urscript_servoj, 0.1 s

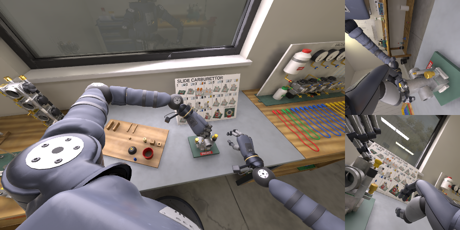R joints 47 43 -85 99 -61 -25 129, 566 -48 73, 50 51 -70, 63 34 70, 23, tips 15 28 124, 24 66 125, 6 66 126, -10 40 66, -21 39 60. L joints 69 54 -88 107 127 -38 -129, 482 69 146, 54 -54 -64, 71 71 -1, 6, tips 15 -32 125, 16 -63 126, 6 -44 67, -10 -41 60, -21 -40 54. Torso joints 722. Base. Head 32 48. Camera 117 42 631, 56 36 -74, 54 -84 0
servoj([0.8124, 0.7565, -1.4921, 1.7219, -1.0641, -0.4286, 2.2519]) # right
rq_move(194) # right
set_thumb([0.015, 0.028, 0.124]) # right
set_index([0.024, 0.066, 0.125]) # right
set_middle([0.006, 0.066, 0.126]) # right
set_ring([-0.010, 0.040, 0.066]) # right
set_little([-0.021, 0.039, 0.060]) # right
servoj([1.2015, 0.9389, -1.5432, 1.8731, 2.2080, -0.6547, -2.2518]) # left
rq_move(239) # left
set_thumb([0.015, -0.032, 0.125]) # left
set_index([0.016, -0.063, 0.126]) # left
set_middle([0.006, -0.044, 0.067]) # left
set_ring([-0.010, -0.041, 0.060]) # left
set_little([-0.021, -0.040, 0.054]) # left
set_torso([0.722])
set_base([0.000, 0.000, 0.0000])
set_head([0.5660, 0.8383])

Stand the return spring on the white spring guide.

set_thumb([0.014, 0.028, 0.124]) # right
set_index([0.023, 0.066, 0.125]) # right
set_middle([0.005, 0.066, 0.126]) # right
set_little([-0.022, 0.039, 0.060]) # right
rq_move(255) # left
set_thumb([0.016, -0.036, 0.124]) # left
set_index([0.016, -0.059, 0.125]) # left
